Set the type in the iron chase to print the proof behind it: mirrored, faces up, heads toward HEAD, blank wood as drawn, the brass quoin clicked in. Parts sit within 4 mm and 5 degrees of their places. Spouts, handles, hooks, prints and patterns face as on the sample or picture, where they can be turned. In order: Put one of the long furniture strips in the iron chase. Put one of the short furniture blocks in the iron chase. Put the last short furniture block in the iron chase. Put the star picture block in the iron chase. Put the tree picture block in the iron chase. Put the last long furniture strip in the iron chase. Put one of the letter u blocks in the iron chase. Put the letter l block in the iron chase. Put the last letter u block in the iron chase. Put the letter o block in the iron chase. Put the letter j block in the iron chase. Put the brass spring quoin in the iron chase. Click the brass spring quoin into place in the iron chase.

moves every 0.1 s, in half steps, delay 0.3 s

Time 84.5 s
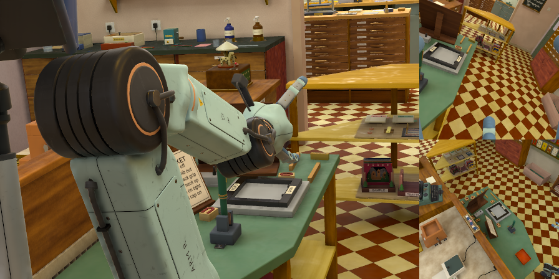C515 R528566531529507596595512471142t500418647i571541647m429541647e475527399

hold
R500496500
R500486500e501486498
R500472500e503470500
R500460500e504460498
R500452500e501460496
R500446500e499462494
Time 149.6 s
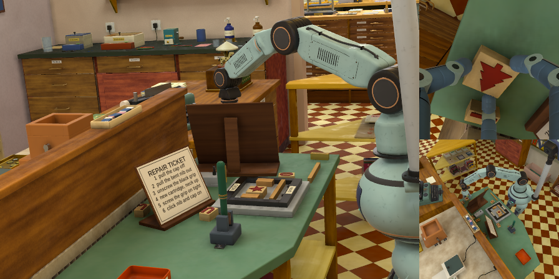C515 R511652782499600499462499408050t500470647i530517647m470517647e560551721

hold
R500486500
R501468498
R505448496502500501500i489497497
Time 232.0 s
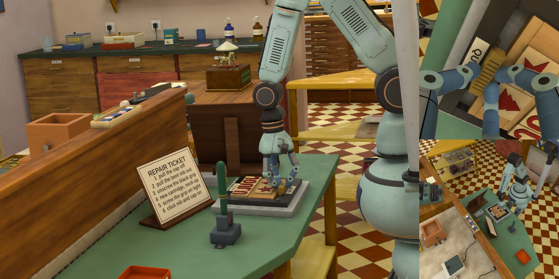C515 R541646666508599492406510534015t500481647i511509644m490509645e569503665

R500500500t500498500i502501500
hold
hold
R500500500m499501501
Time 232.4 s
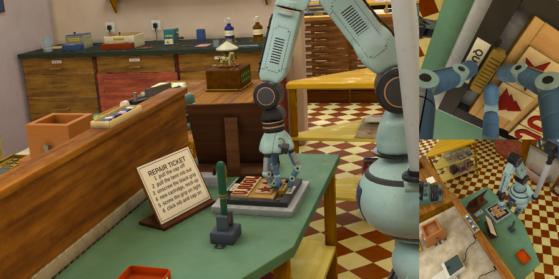C515 R541646666508599492406510534023t500477647i514511644m487510645e569503665

R503498500
R504494498m498502501
R504488498m499501500
R507488497506500505500
R511492495515500513500
R509494494514498515500i502500501m498500501
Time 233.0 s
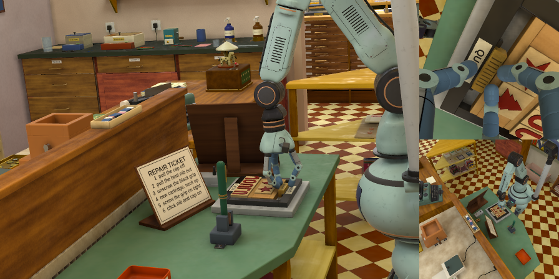C515 R542645666508599492406510534024t500476647i514511644m486512645e569503665

R504496495506498509500t500501500i504500502m496499501
hold
Ri503500501
Rt500500499m498500500
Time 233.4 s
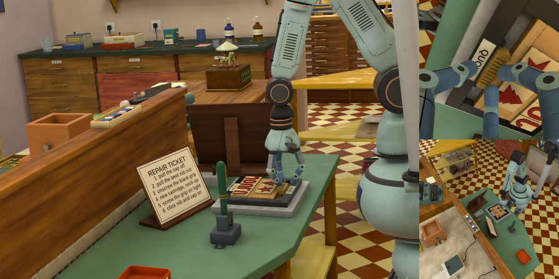C515 R543643665500600500406500533025t500476647i515511645m485512646e574499662

Rt500506499i497498500m503498500
hold
Rt500505500i496498500
Rt500504500i496498500m503498500
Rt500504500i496498500m503498500
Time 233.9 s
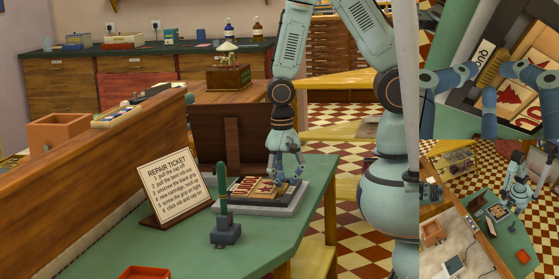C515 R543643665499600500406499533024t500480646i517510646m483510646e575499662

Rt500504500i496498500m503498500
Rt500504500i496497500m504498500
Rt500504500i496497500m504498500
Ri497498500m504498500
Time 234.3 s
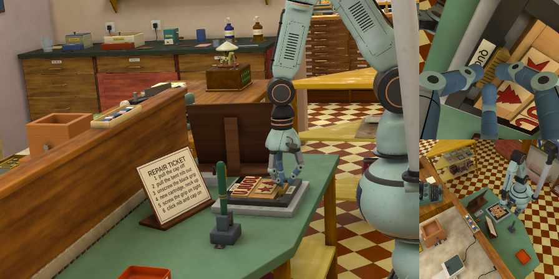C515 R543643665499600500406499533015t500485646i513508646m486508646e575499662

Rt500502499i497498499m502498499
R500506500t500505497i493496496m506496496
R500512500t500501500i498499499m502499499
R500514500t500503499i495497497m505497498
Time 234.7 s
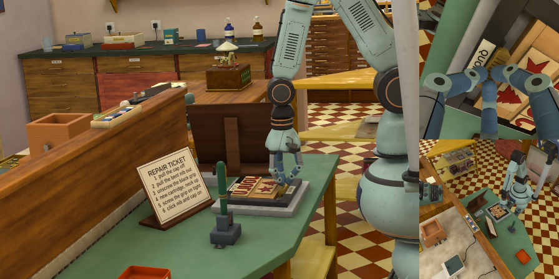C515 R543643665499600500406499533006t500490646i509505647m490506646e575499662

R500514500t500501500i498499499m502499500
R500514500
R500516500
R501516498
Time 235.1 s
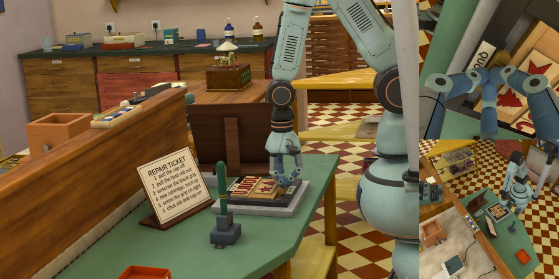C515 R543645665499600500406499533000t500491646i507503645m492504645e573500662

R503518500t500503498i496499499m503499499
Rt500506497i493497497m506498497
R503520500
hold
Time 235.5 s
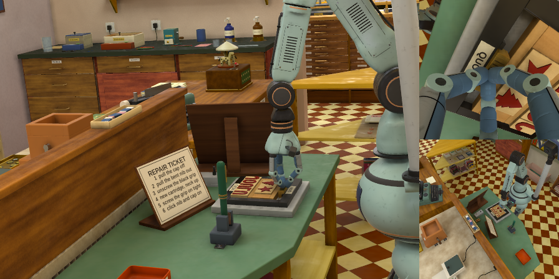C515 R543645665499600500406499533000t500491646i507503644m493503644e572501662

hold
R500496500t500504498i494498499m505498499
R503488500t500494501i504503502m496504502
R503482500t500474502i522513503m479513503
